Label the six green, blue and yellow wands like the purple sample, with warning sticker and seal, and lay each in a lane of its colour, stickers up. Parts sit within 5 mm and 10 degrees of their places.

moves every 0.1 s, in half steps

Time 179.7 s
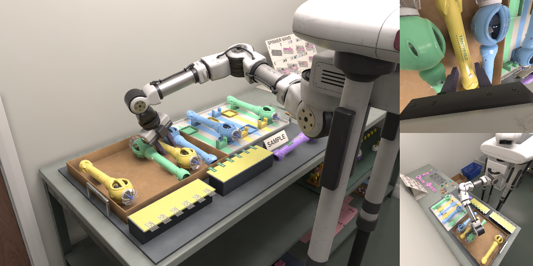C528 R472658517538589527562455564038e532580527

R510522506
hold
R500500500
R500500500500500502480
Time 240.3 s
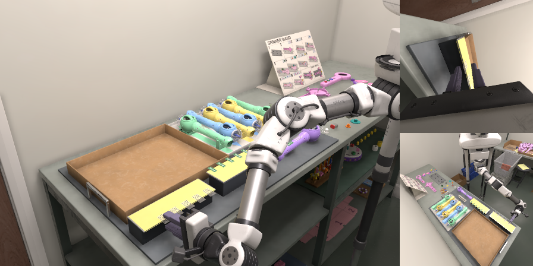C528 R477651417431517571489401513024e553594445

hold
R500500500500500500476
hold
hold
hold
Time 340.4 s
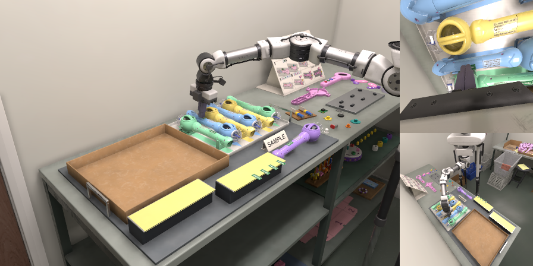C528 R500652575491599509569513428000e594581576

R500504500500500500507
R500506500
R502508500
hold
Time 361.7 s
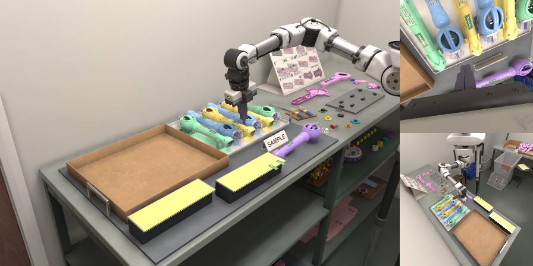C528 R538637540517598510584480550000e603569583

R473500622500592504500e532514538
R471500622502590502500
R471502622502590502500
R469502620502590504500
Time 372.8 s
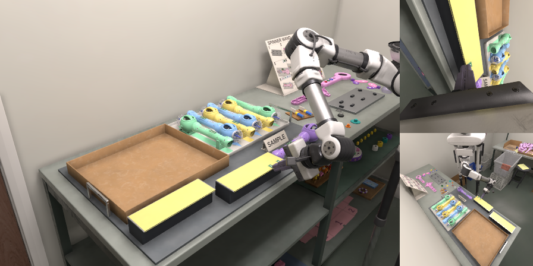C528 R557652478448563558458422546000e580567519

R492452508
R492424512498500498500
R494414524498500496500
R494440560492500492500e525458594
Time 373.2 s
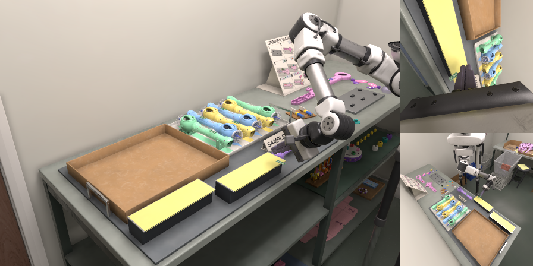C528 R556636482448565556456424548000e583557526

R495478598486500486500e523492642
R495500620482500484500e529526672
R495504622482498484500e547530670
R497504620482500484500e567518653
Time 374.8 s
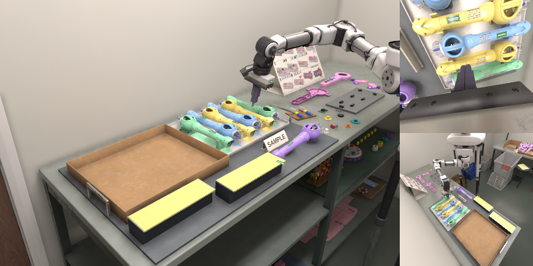C528 R554638582488599512432483571000e644576608

R498542548494498492500
R500534520
R500514506
hold
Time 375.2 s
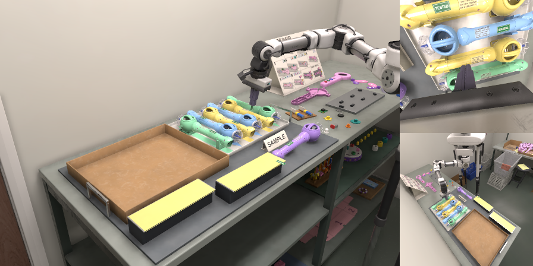C528 R554644586491599510431486571000e644580609

hold
hold
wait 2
R502510498
R504518496498502498500
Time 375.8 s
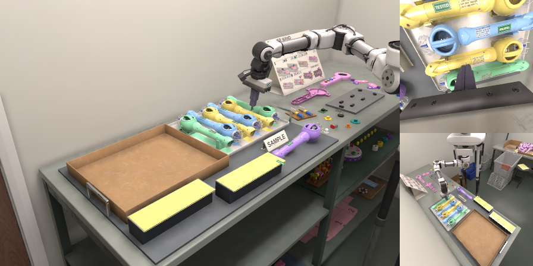C528 R554645586491599510431486571000e644580609

R508518494490502490500
R510514490482500484500
R510514488478500480500
R510514488480500480500
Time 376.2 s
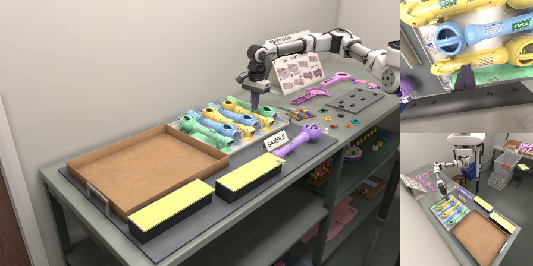C528 R556648584502600497431504572000e642584609

R510516490484500484500
R508518492490500490500
R504518496
R502516498
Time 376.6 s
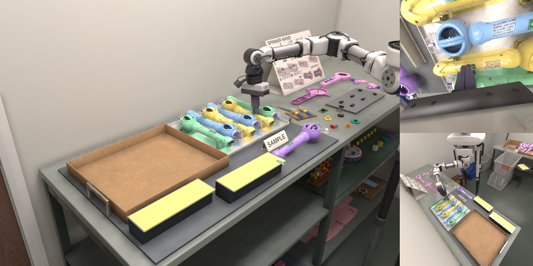C528 R557652583508599491432512572000e640587609

R500510500
hold
hold
R500500500
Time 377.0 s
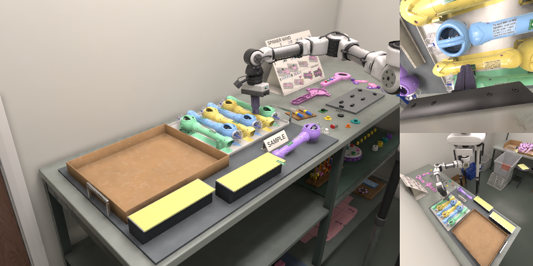C528 R557652583508599491432512572000e640587609

hold
hold
hold
R500500500500500500510
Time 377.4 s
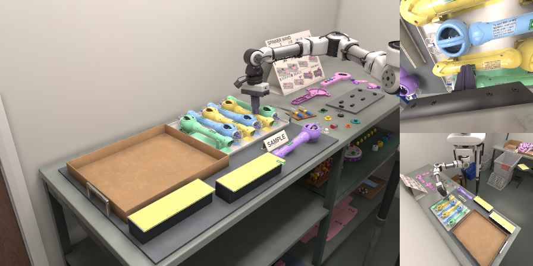C528 R557652583508599491432512572000e640587609

R500502500500500500507
R500506500
hold
hold
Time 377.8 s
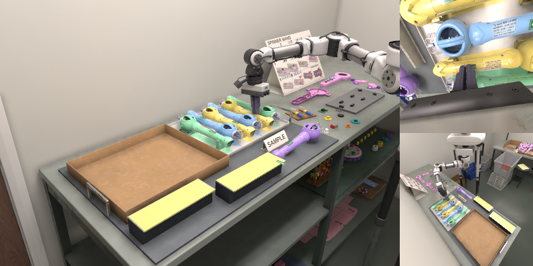C528 R557652583508599491431512572004e640587609

hold
R500506500500500500505
R502504500
R504504498500500498509
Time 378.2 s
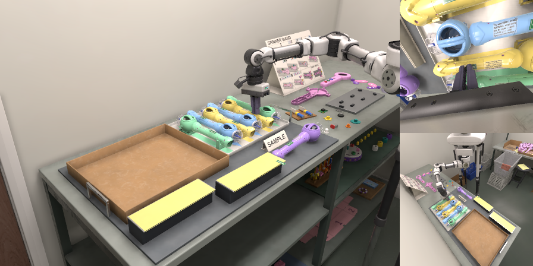C528 R557652583508599491431512572012e640587609

R504504496
R506506494500500500507
R508504492
R508504494
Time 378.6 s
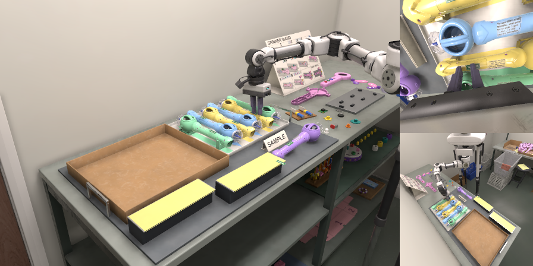C528 R558652582508599492431511572020e641587609

R504500496
R504494496
R504492496500500500500
R506494494502500502500
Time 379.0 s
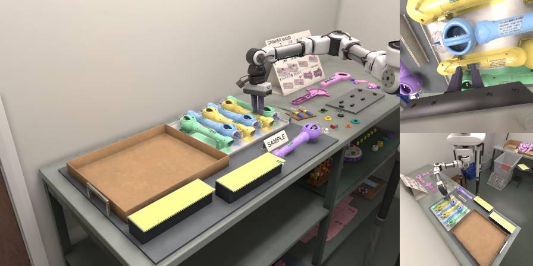C528 R559651581508599492431511572020e641586609

R508498492504500504500
R510500492506500504500
R506504494504500504500
R502506496
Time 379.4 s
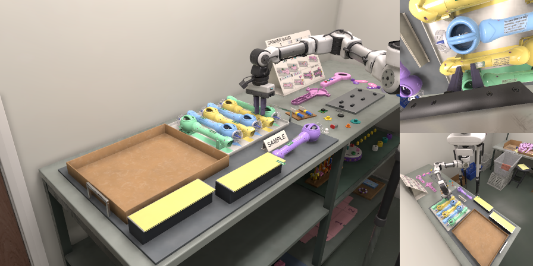C528 R561651579505600495431507572020e643585610

R500508500
R500508500
R500506500
hold
hold
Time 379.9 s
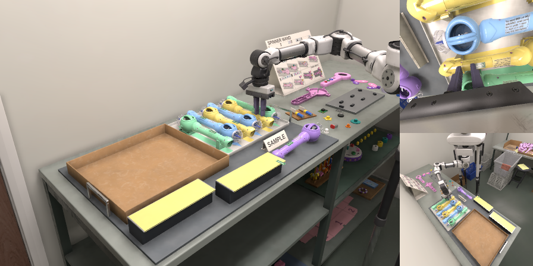C528 R561652579505600495431507572020e643586610

R500504500
R500506500
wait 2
R500476500
R500450492502500500514
R504446458508500508500
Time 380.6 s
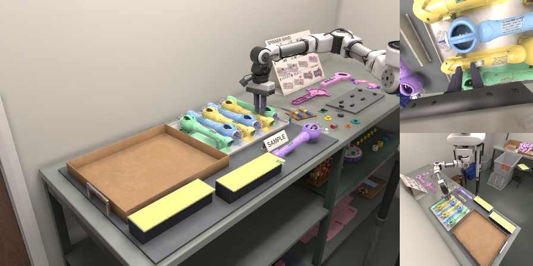C528 R561649579505600495431507572020e644583610

R507462420516500516500
R511482394522500520500
R511494382522500522500
R507498380522502522500
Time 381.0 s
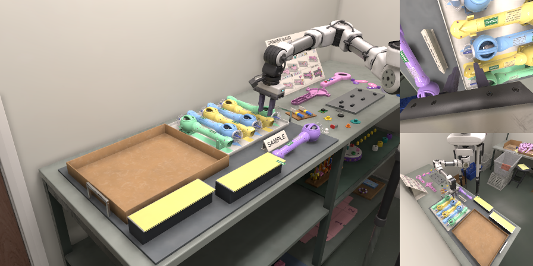C528 R563642558491599510432487572034e639574607

R503498380522502524500e414472457
R495498380524500524500
R491498378522500522500
R493496378522502522500
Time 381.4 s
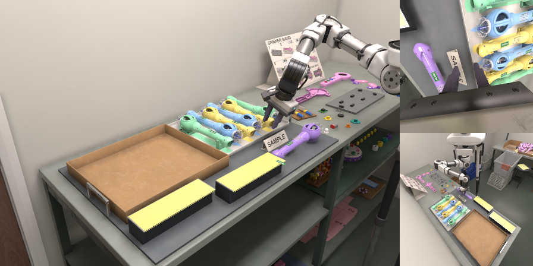C528 R562642532475593527436463568034e617568594

R501496380522502522500
R513496382522500522500
R525496382524500522500
R531494382524502524500
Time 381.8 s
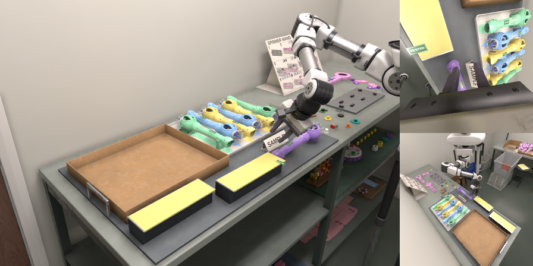C528 R564641506461582542444443560034e593563566

R533494382524502524500
R527498382524500524500e447506314
R519506390524500520500e473498318
R504528436514500512500e489506382
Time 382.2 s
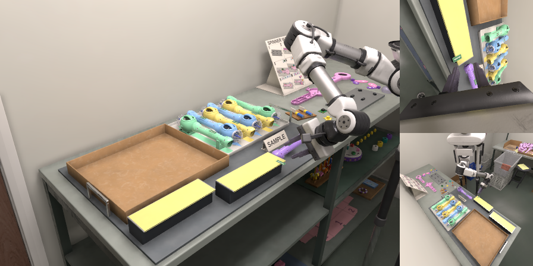C528 R569641482450565556456424548034e581564528

R492546484504500506500e492522456
R490540508
hold
hold
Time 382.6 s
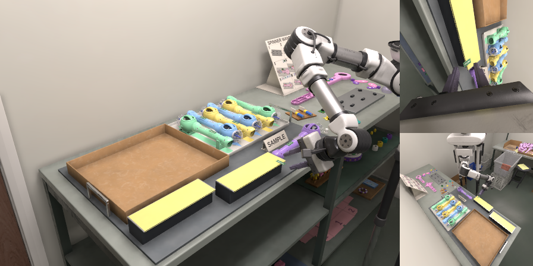C528 R568648480448563558458422547034e580567522

R500500500
hold
hold
hold
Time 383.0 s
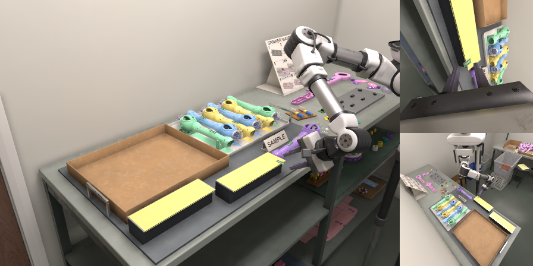C528 R568648480448563558458422547034e580567523

R492510510
R486520518
R484522520
R486518516500498500500
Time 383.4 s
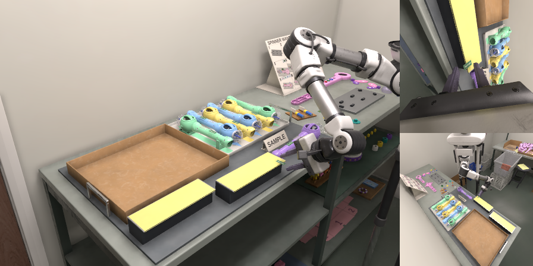C528 R566651483448563558458422547034e579568525

R490510510
hold
hold
R500500500500500500466
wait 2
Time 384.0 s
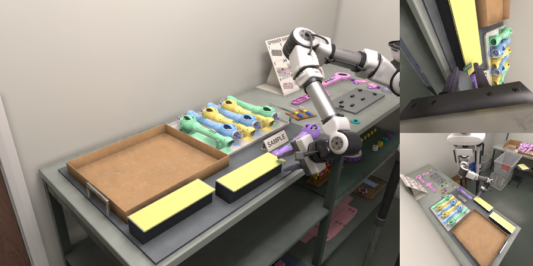C528 R564652484447563557457422547034e579568526

hold
hold
hold
hold
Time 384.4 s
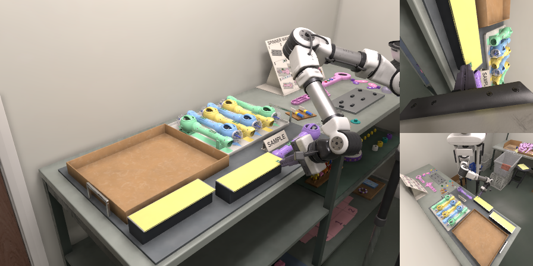C528 R564652484448563557457422547000e579568526

hold
hold
hold
R496476504
R494450508
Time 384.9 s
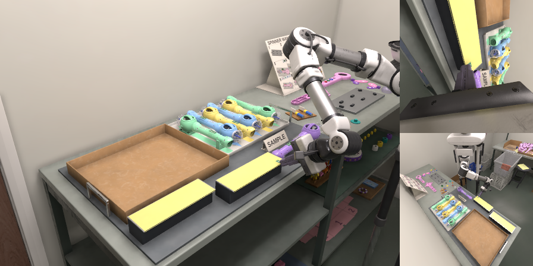C528 R564651485447563557457422547000e580567527

R494424512500504498500
R496414520496512496500
R496442554482536486500
R499482590466560478500
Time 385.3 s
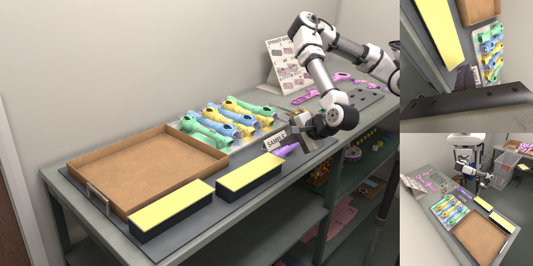C528 R563636490457569559460427556000e585557538

R497504608458574478500
R497508610456578484500
R497506610458580492500
R493504612462582498500
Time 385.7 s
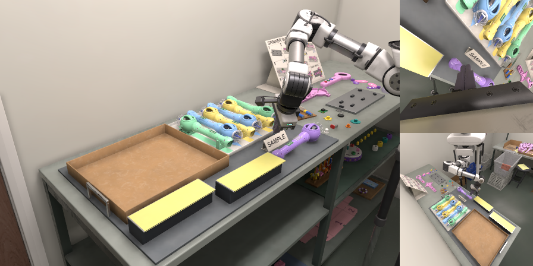C528 R563636514497589545495454589000e595560568

R489504614468582504500e581526617
R487504614474582506500
R487502614482584508500
R485502614488584510500
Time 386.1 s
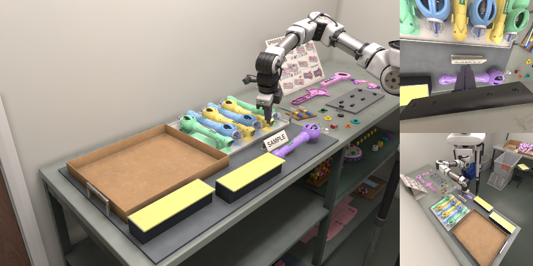C528 R560637538514597522552474582000e613565590

R483502614492582508500
R483502616496582506500
R483500618498582504500
R483500618500582504500
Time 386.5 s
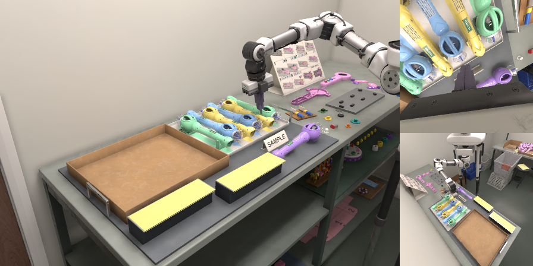C528 R557637563518598507591480537000e626566599

R483500618502582502500
R483502616502584500500
R481500618502584502500
R479500618502582504500
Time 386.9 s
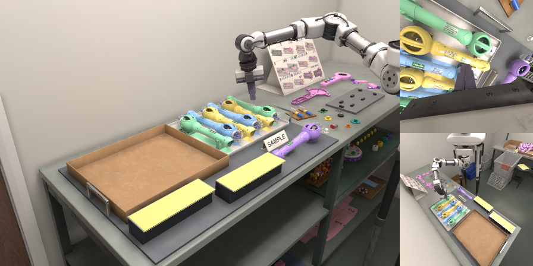C528 R553637589518598496595481477000e632568602

R479502616504580506500e508520510
R481508610504576506500
R485524580504554504500
R490540546504530502500
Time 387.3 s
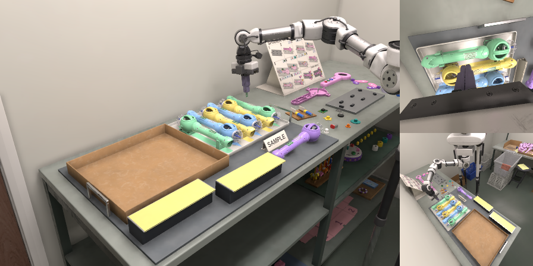C528 R550639611511599489571485431000e632572604

R496534518502512502500
R498516504
R500502498500500500500
R500500498
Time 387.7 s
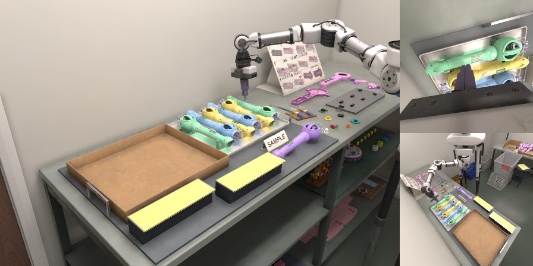C528 R549644614509599490567486427000e632575604

hold
hold
hold
R500510502
R500518504502500502500
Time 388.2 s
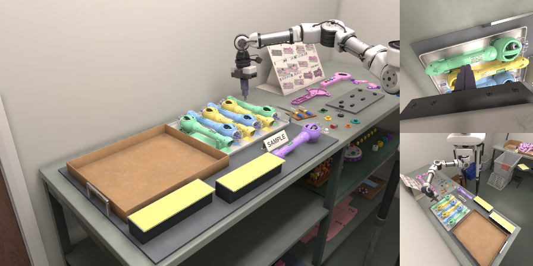C528 R549644614510599490567486427000e632575604

R496520506510500508500
R492516510518500516500
R488512512522500520500
R488514512520500522500
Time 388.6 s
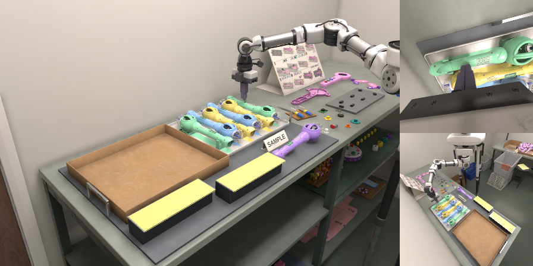C528 R548648616500600501568501426000e636574605

R490518510516500516500
R494518508510500510500
R496518502
R498516500
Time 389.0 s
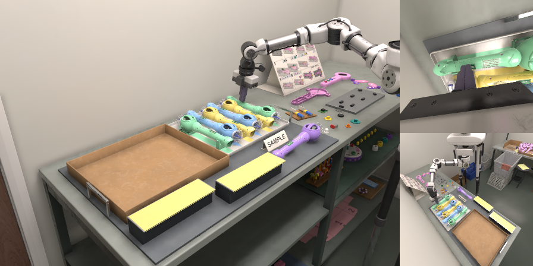C528 R546652617492599509567512427000e639573606

R500510500
hold
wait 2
R500502500
hold
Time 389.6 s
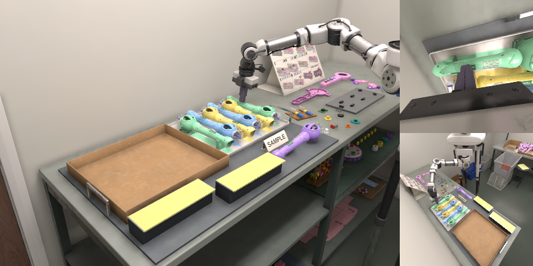C528 R546652617492599509567512427000e639574606

hold
hold
R500500500
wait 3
R500502500500500500510
R500504500500500500507
R500506500
hold
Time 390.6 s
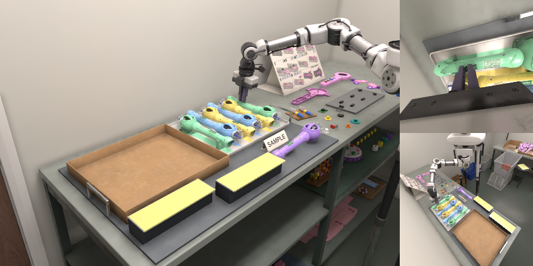C528 R546652617492599509567512427007e639574606

R500508500
hold
R500506500500500500505
R498506502
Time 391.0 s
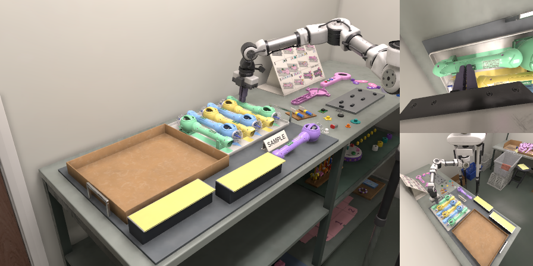C528 R546652617492599509567512427004e639574606

R496506504500500500509
R496506504
R496506504500500500507
R494506506
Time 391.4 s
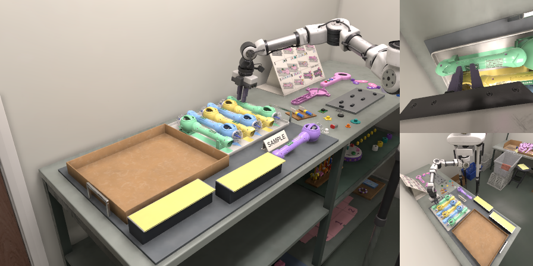C528 R545652618492599509567512427020e638574606

R494506504
R496500504
R496496504
R496494506498500498500
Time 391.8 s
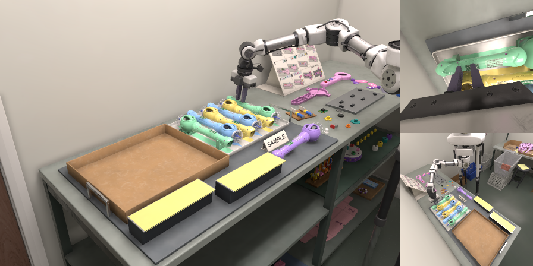C528 R545652619492599509567512427020e637574606

R494494508496500496500
R492498508496500496500
R490502508496500496500
R494504506
